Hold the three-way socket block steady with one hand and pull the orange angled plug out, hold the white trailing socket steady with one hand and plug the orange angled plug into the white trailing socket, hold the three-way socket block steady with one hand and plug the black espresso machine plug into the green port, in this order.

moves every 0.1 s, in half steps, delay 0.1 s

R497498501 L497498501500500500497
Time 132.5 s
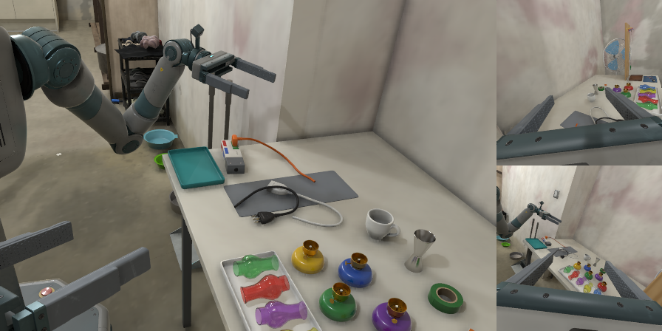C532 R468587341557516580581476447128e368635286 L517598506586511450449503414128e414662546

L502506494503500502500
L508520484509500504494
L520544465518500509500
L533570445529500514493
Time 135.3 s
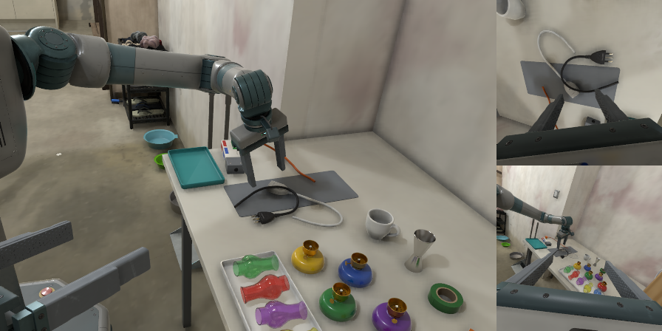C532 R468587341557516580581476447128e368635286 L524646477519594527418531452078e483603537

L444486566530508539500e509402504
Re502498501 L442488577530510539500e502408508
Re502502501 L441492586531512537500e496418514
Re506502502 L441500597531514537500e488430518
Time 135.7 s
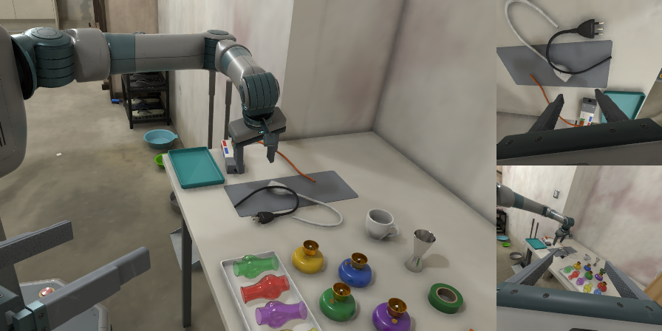C532 R468587341557516580581476447128e368635286 L516645487502591542410521461078e484587538

L444506607532518535500e483444522
L445516620532520535500e478454526
L449522622531522533500e477470528
L456526615527520528500e475482531
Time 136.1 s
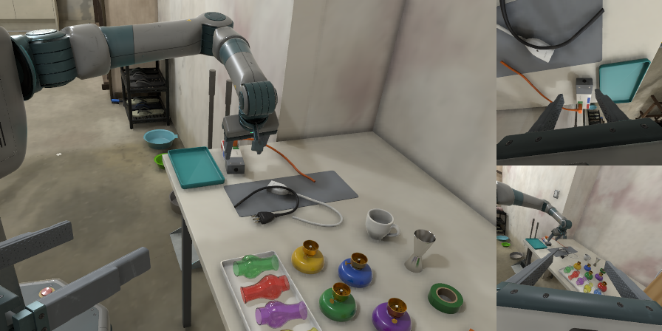C532 R468587341557516580581476447128e368635286 L507646504491582557404509472078e482577542

L465524594522516521500e480492523
L477516561
L487506530507506507500
L495500511
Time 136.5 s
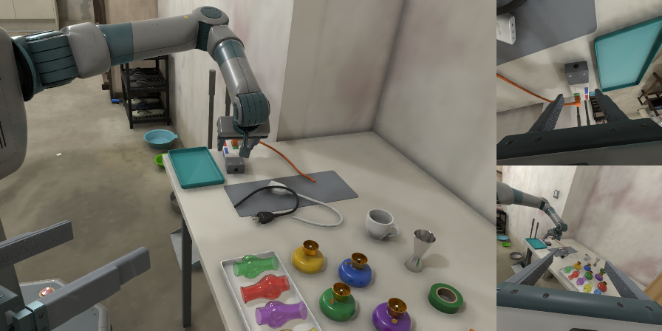C532 R468587341557516580581476447128e369636286 L502650518487574566402500481078e478575547

hold
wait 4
L496496499
hold
hold
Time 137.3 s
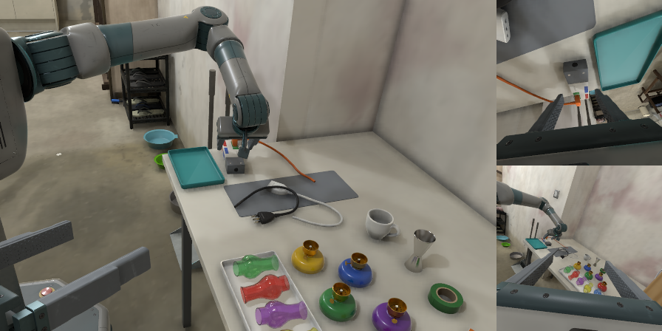C532 R468587341557516580581476447128e369636286 L502650519487573567402500482078e477575547

hold
L496502502
L497506505
L494516513
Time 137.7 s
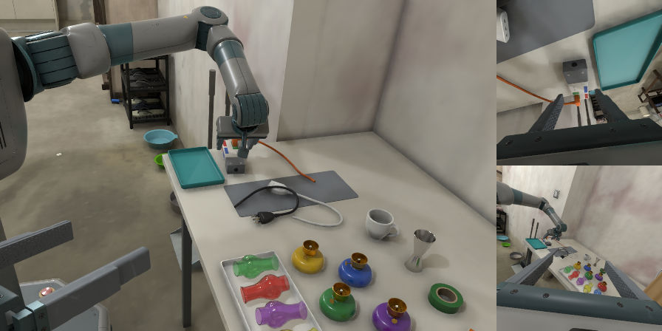C532 R468587341557516580581476447128e369636286 L502650519487573567402500482078e477575547

L492526519498500499500
L491534525
L491538528497500498500
L492536526
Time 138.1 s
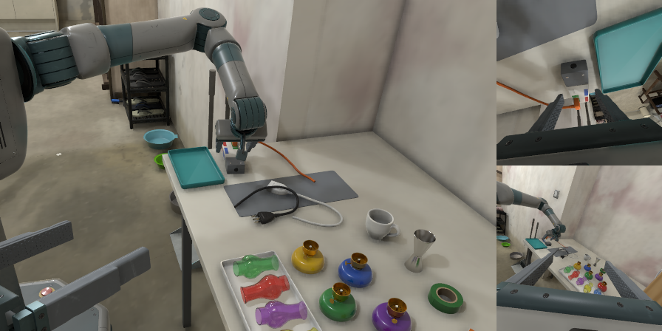C532 R468587341557516580581476447128e369636286 L501655522487573567402500482078e476576549

L494530524
L495522518
L496514514
hold
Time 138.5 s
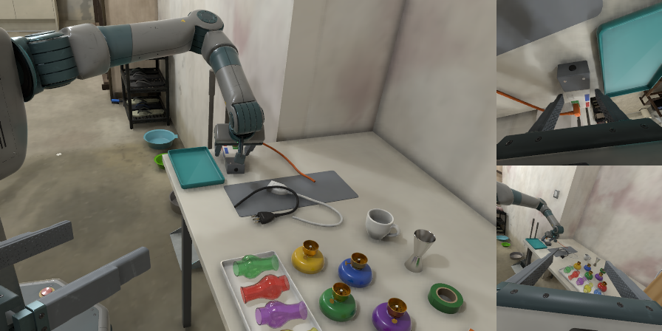C532 R468587341557516580581476447128e369636286 L500660525488574566402500482078e473579552

hold
hold
L498498499500500500460
L498498499500500500460
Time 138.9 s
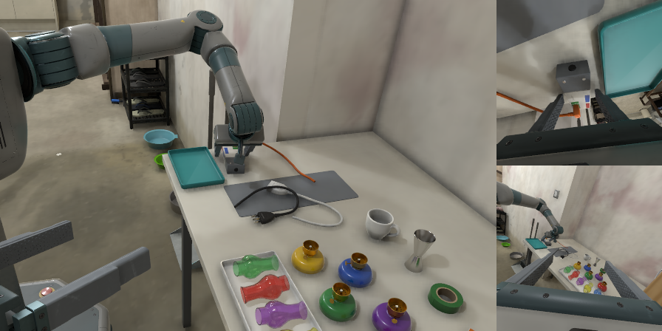C532 R468587341557516580581476447128e369636286 L500660526488574566402500482075e473579552

L498498499500500500460
L498498499500500500490
L498498499500500500490
L498498499500500500490
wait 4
L497478501
L497458501e495486504
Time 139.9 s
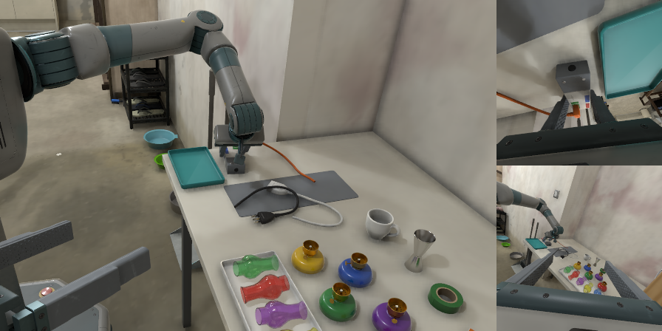C532 R468587341557516580581476447128e369636286 L500660526488574566402500482050e473579552

L497440501e491484511
L496432499e492474504
L498428499501500498500e496462502
R498502506500502500497 L497424493e499446497
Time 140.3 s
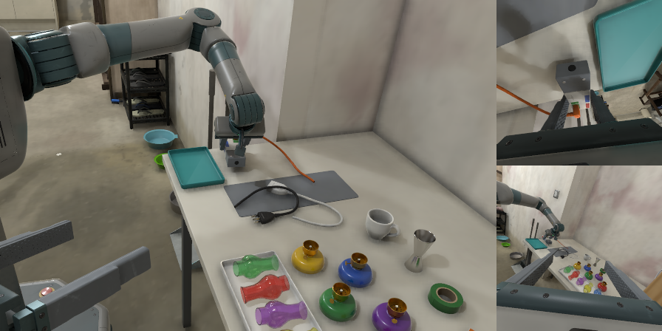C532 R468587341557516580581476447128e369635286 L500653526488574566402500482050e471577554

R499504516499502502500 L497416486501498498500e507426483
R500512536498506506490 L493416467500496500500e516416468
R506522564494510513500 L491424434500492500500e537414440
R509528592493516517489 L488438401502490501500e557416413
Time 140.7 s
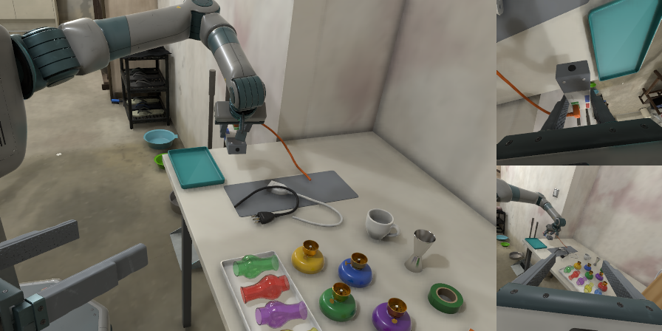C532 R469588343558517580581477446115e368636287 L500642524488575565402501482050e471568553

R512536613491518521500 L485458378502488501500e572422387
R511540625490520522489 L485474363500486500500
R511542629490520522500 L485486356500486500500
R511542632490522522489 L484498353498486499500
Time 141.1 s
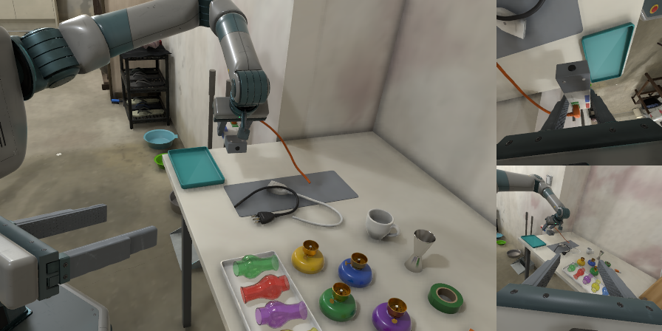C532 R471593359563527573578483440093e372634287 L498634508484574566403500476050e481555538

R510542634490522522500 L484508353498486499500
R511542632489522524489 L481520354497486501500e557486358
R511540632491522525500 L483530355497486501500e552496355
R510540631491522525489 L483540358497486501500e547508356
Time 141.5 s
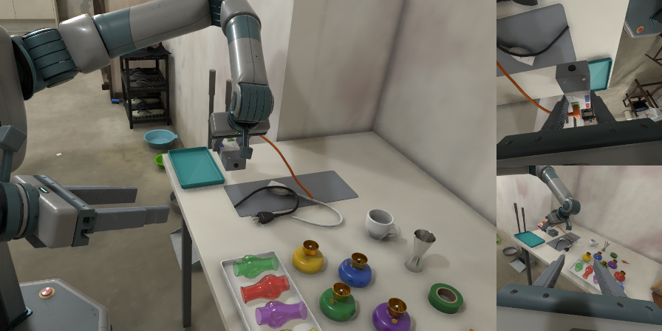C532 R473601380566539564572488432071e385633293 L496634485480574564405501469050e491550517

R509540633492522523500 L483548358498486499500e542520360
R509542633490520522492 L484556368498488499500e536532366
R509540633489520524500 L485564385498490499500e530542381
R509540633489522524500e616480636 L487572410497492501500e523550403
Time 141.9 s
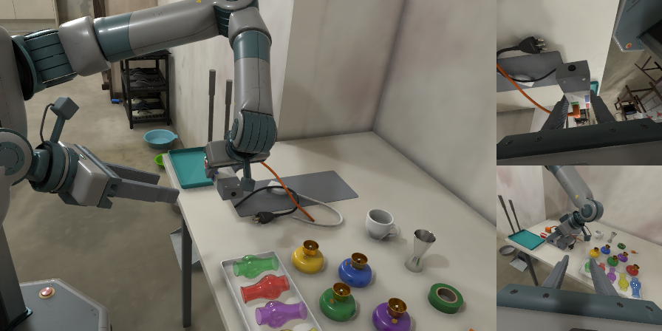C532 R475608400567551554565494424052e405631307 L495641463475574563408501462050e498552496

R509540633489522524500e608480645 L492580442e519554431
R509542633489522524500e596478649 L494580470
R506540633489522524500e589450630 L496570488498498499500
R507540631489520524497e583414610 L498554496
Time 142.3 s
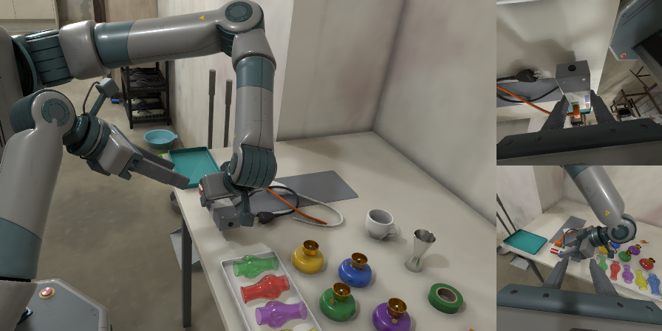C532 R477615421565562543556498417052e423627329 L493653452472574561409500459050e501559483

R506540629489520524497e579384595 L497536498
R507544620490520522500e568376586 L497522498
R512550606492518519500e552400582
R519556584494512513500e534424561
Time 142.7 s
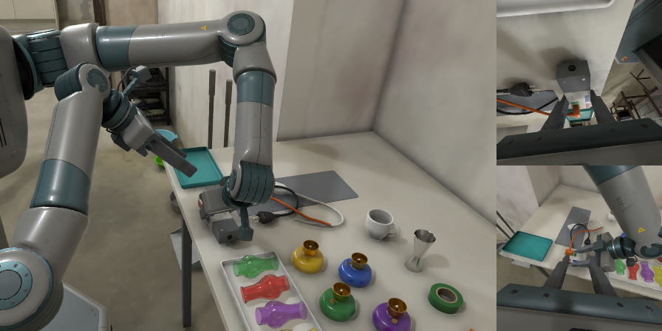C532 R479621442561573532547499412049e436612346 L493660452472574561409500458050e502563481

R525564560496508509500e519460541 L498502499
R532570538e506494520
R536574526e498520511
R536570519
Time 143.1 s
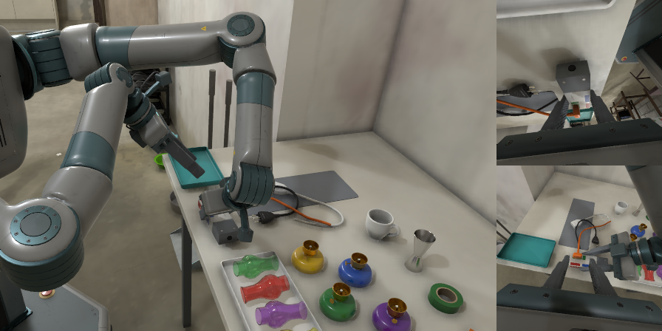C532 R483631453558578525541499409049e440603355 L493660452472574561409500458050e502564481

R529560514
R519544510
R511524505
hold
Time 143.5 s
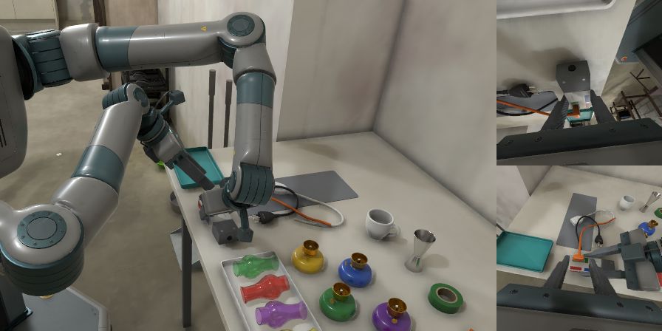C532 R488641456557578525541500409049e440607357 L493660452472574561409500458050e502564481

hold
hold
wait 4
R497496498
hold
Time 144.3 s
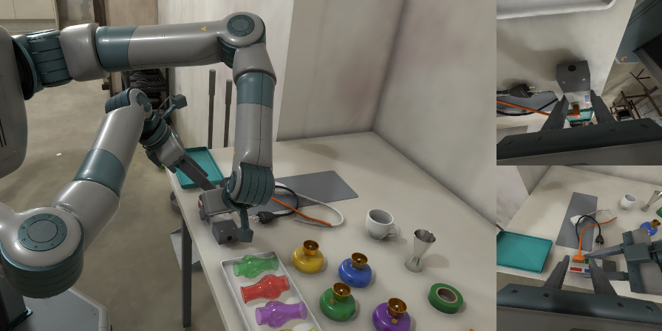C532 R489643456557578526541500409049e439608357 L493660452472574561409500458050e502564481

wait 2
R500502500
R503508502
R508518505
R515528510
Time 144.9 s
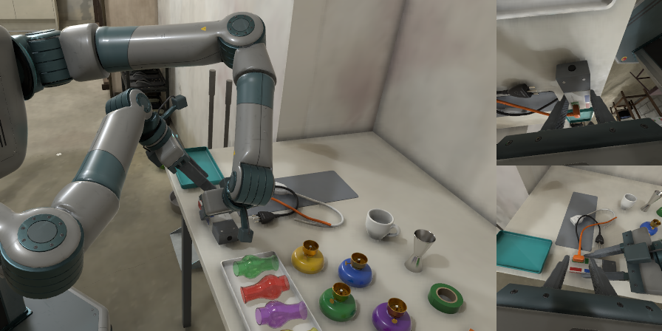C532 R489644456557578526541500409049e439608357 L493660452472574561409500458050e502564481

R519536510502498501500
R522540510
R522538510
R518532509
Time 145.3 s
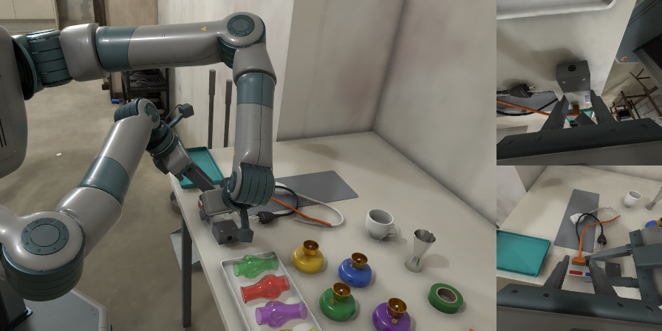C532 R492649458557578526542500409049e439611358 L493660452472574561409500458050e502564481

R513524509
R508516505
hold
R502502501
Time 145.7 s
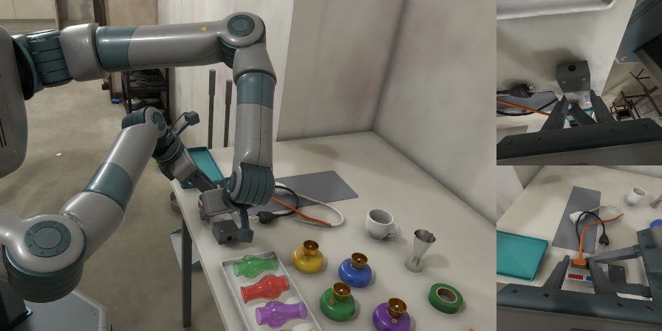C532 R495653459557578527542501409049e438613360 L493660452472574561409500458050e502564481

hold
hold
R498498499500500500460
R498498499500500500460
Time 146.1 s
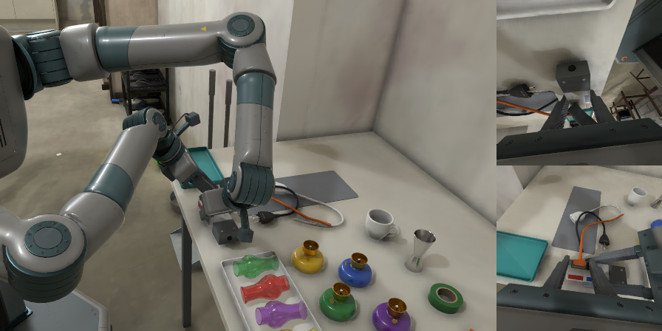C532 R495654459557578527542501409049e438614360 L493660452472574561409500458050e502564481

R498498499500500500463
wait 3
L497504501
L497508501
L497512501
R497496501501500498500 L497518501
R497494501 L497524501
R497490501 L497526501
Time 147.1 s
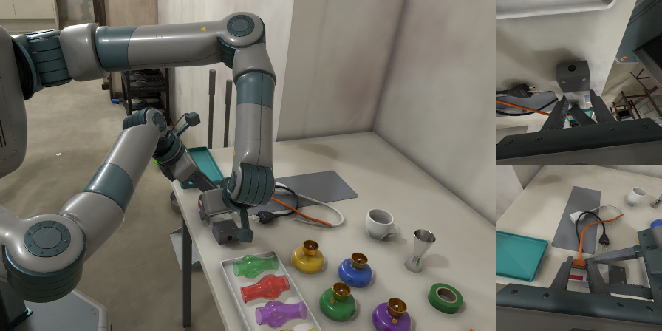C532 R495654459557578527542501409034e438614360 L493660452472574561409500458050e502564481

R497486501 L497528501
R497482501501500498500
R497476501 L497524501497500498490
R497470501 L497522501497500498490
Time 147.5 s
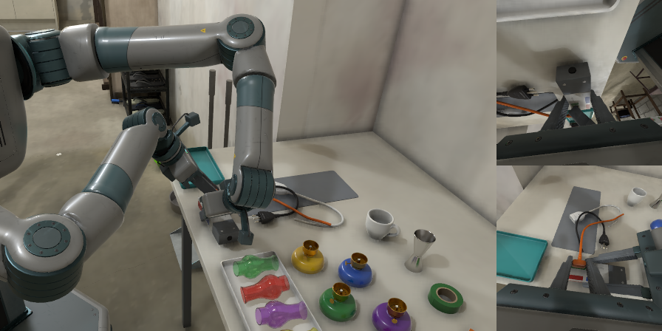C532 R495654459557578527542500409034e438614360 L493661452471573562409500458050e502565480

R497460501 L499522502497500498490
R497452501501500498500
R497444501
R498444499499500502500 L499520502
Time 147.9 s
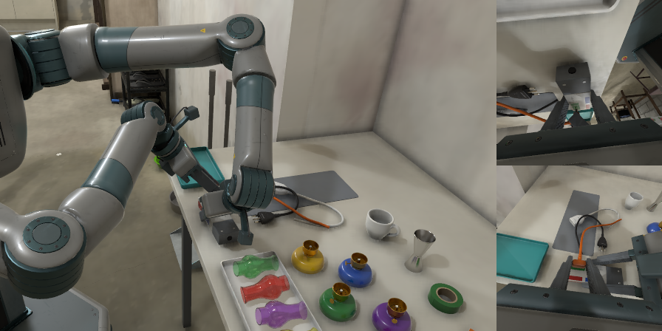C532 R495649459558577527542500409034e439611360 L493661452472573562409500458050e502565480

R499446497 L497514501
R499454497 L497506501
R499470497 L497500501
L497496501
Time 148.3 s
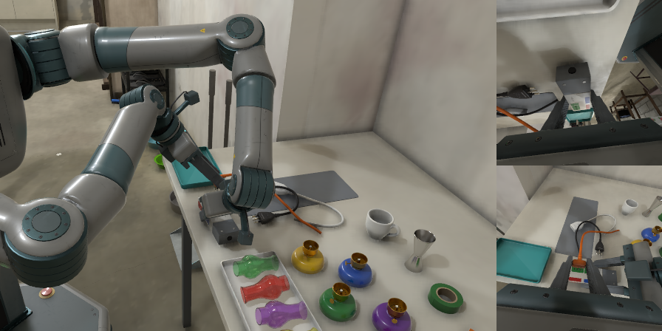C532 R495641459557578527542500409034e440606360 L493661452472573562409500458050e502565480

R498490499
hold
hold
hold
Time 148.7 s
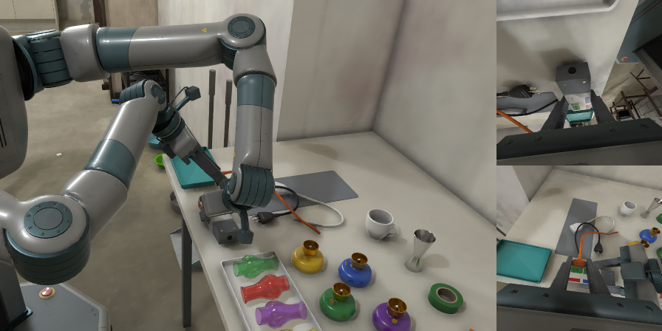C532 R495639459557578527542500409034e441605360 L493661452472574561409500458050e502564481

hold
L498498499500500500522
hold
hold
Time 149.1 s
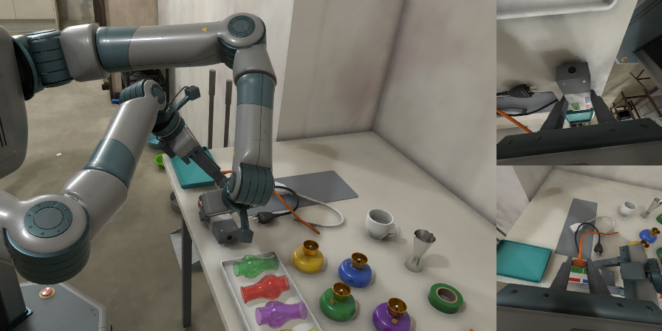C532 R495639459557578527542500409034e441605360 L493661452472574561409500458067e502564481

hold
L498496499
L501490496
L502478489
L508458481
L514440471
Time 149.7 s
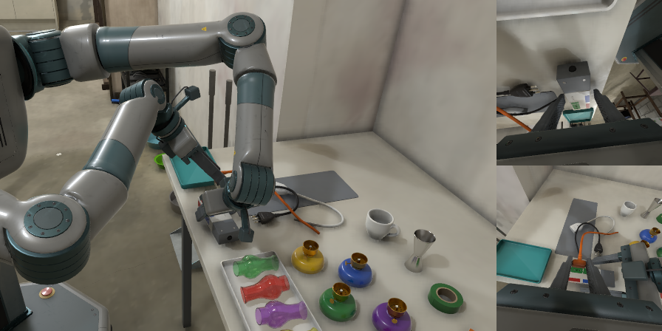C532 R495639459557578527542500409034e441605360 L494660451472574561409500458072e502563481

L528424473498494496500
L542414480496490495500
L563410496492482490500e489454528
L576412512489476488500e488456544
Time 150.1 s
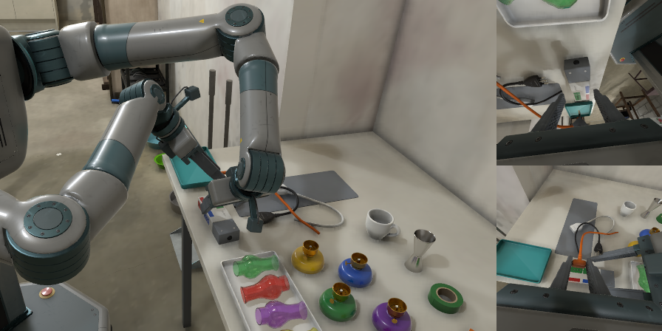C532 R495639459557578527542500409034e441605360 L498650447472575560410501456072e501558480

L583420530485470486500e485462562
L583434545484466485500e485472574
L576452562484464485500
L569468577483462482500
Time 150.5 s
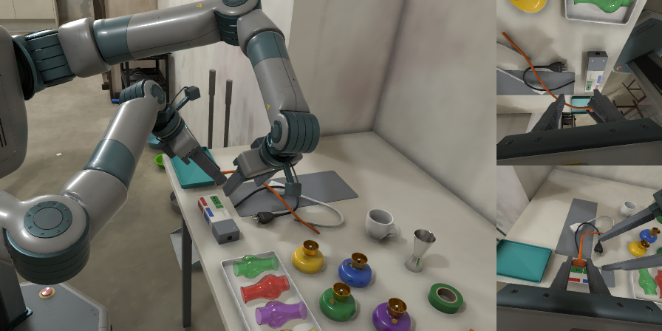C532 R495639459557578527542500409034e441605360 L510637450469581549418503443072e498551490

L563484589483462482500
L561492597483460479500
R493494496505498496500 L557500602483460479500
R488488490510496492500 L555504603483460479500
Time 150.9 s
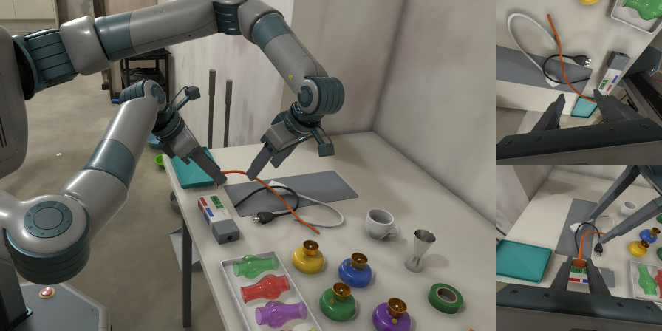C532 R495639459557578527542500409034e441605360 L521634463468588535432504427072e495551507

R478480479517492485500 L542518597483464482500
R470470469524488478500 L528536588487468484500e466550600
R461464460529486471500 L508562575487472487500e466558592
R458462455533484469500 L490580566490478489500e468574585
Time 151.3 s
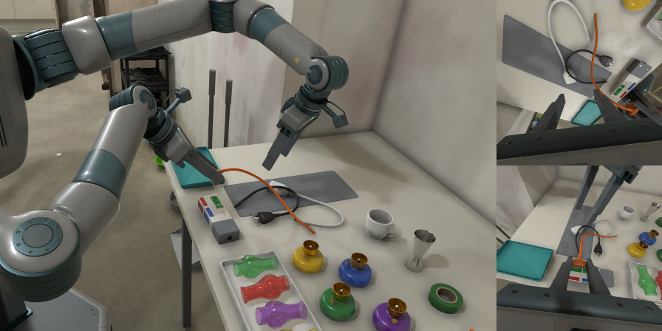C532 R493636457561572534545504411034e439609353 L529636479471594520449502414072e489556525

R459464461529486471500 L481582550494484491500e472566568
R466470468525488476500 L480568537494488494500
R477480480 L486542522
R488488490508496491500 L491522511
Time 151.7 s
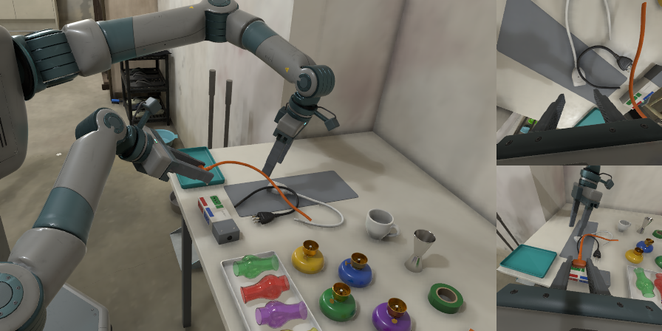C532 R487631451567555549553510416034e431618337 L527648488474596513458501409072e484566537

hold
R497496498501498498500
hold
hold
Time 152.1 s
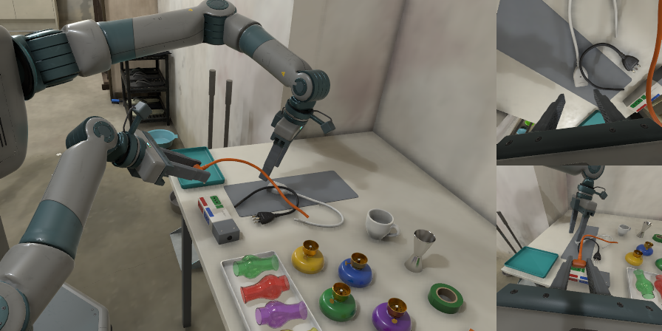C532 R486630449568551552555511417034e429620334 L527651489475596511459500409072e483567539

hold
R497498501
hold
hold
hold
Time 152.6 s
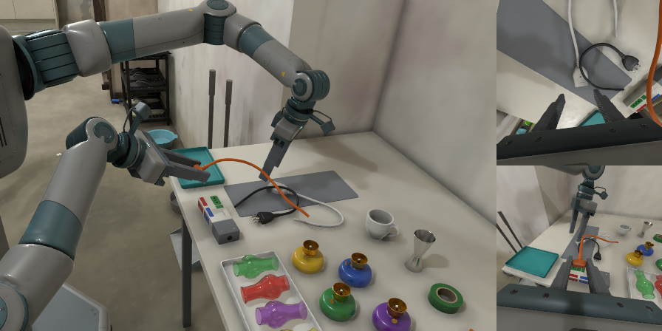C532 R486630449568551553555511418034e429620334 L527651489475596511459500409072e483567539

L492504504
L486512507
L478526515501498498500
L476536515
L481544511
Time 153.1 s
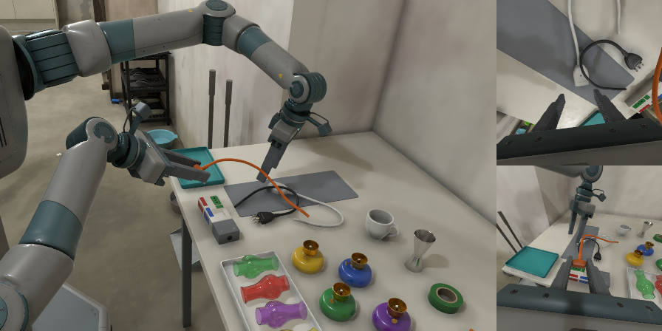C532 R486630449568551553555512418034e429620334 L525654490475596511460500408072e482568540

L487542501e502526501
L495534485e513526487
L500522471500500500497e516514479
L506510466e521508471
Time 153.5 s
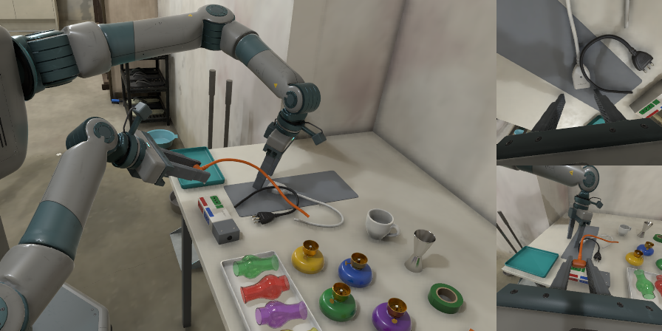C532 R486630450568551553555511418034e429621334 L523661490475596511460501408072e482572541

L509504465500500500493e521500468
L516500472
L520500480500500500491
L527498489
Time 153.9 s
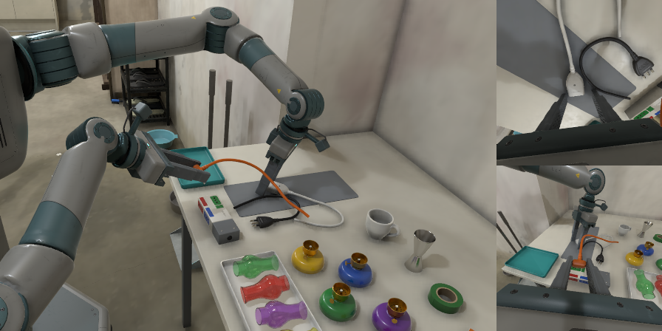C532 R486630449568551553555512418034e429621334 L525662485475596512460501408052e485572537

L529498495498500499495
L526498498
L520498499
L513498499
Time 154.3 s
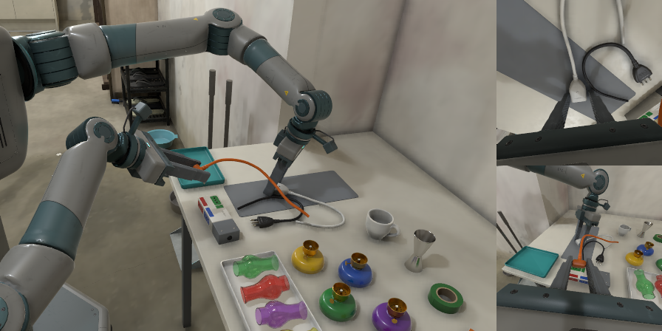C532 R486630450568551553555511418034e429621334 L529662485475596511460500408048e487572534

hold
hold
hold
L500498500501500498460
L500498500501500498460
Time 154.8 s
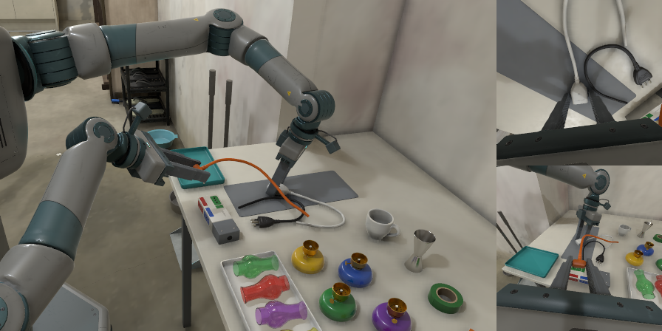C532 R486630450568551553555511418034e429621334 L531662484475596511460500408048e488573533

L497498501500500500461
L497498501500500500500
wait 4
L501488503
L504474505
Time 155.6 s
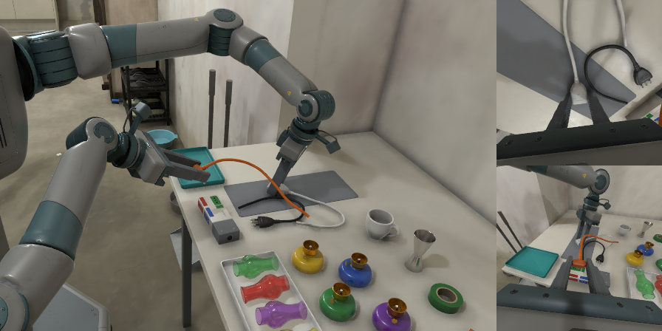C532 R486630449568551553555511418034e429621334 L531662485475596511460500408037e488572533

L508454505500496500500
L510438507501490503500
L505432503500478507500
R499496497501500498500 L501432498501466510500
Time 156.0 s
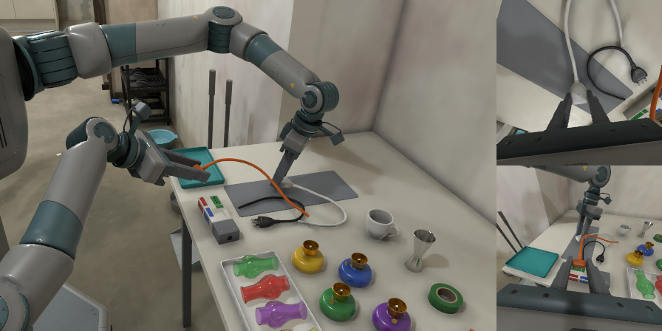C532 R486630450568551553555511418034e429621334 L533656486474596510463500407037e487571533

R503492495505498496500 L497436493500458512500
R511484490509496489500 L493438488500454514500
R521472483518492483500e469522460 L491438485500452514500
R531462475525488476500e454532446 L489440481500452514500
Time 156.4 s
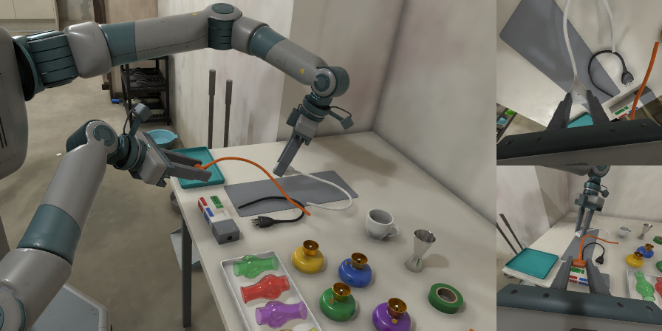C532 R487629449569548555557512419034e428621333 L532646485466594503484498401037e487569533

R537454469530486469500 L488442475500452514500
R538452468534484467500e438560449 L485444471500452514500
R539450466535484465500e436572463 L485446468500450514500
R537450465535484465500e437574475 L483448467500450514500
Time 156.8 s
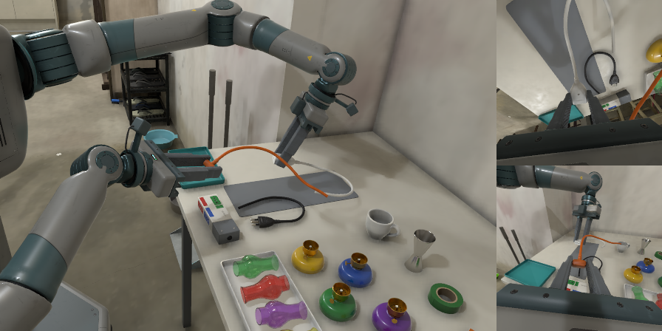C532 R493622445570528566565515425034e420627324 L531637481459591494511498401037e487566532

R539448463533484464500e445566485 L481450464500450514500
R537448462533484464500e454552489 L480450461499452516500
R537448462534484467500e469532489 L479452455499452516500
R535448461534484467500e485506486 L477454451497450515500
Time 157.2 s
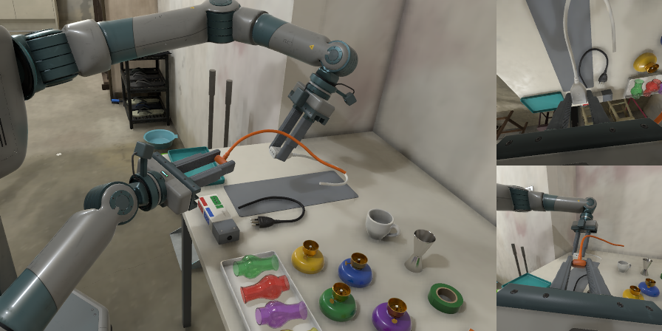C532 R499615440566503575574515435034e412637321 L528630475455588482537500407037e486565533

R536446459536484466500 L476456449498450513500
R535448461534486467500 L473456446500450514500
R533458471530488472500 L474458442500452514500
R531470489521492478500 L471460438499452516500e488490514
